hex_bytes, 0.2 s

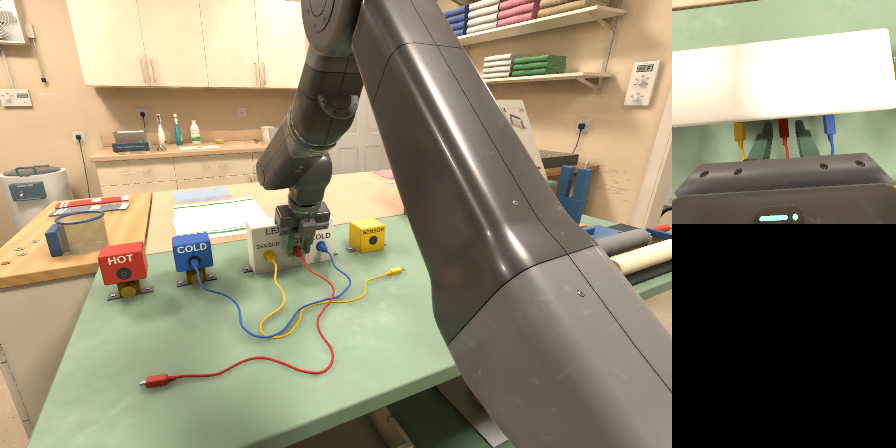R -90 324 751, -17 92 36, 91 1 42, 32. Camera 1260, 0 33 94, 100 0 0

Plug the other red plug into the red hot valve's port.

7E47DD6B380B7FB7E6B60
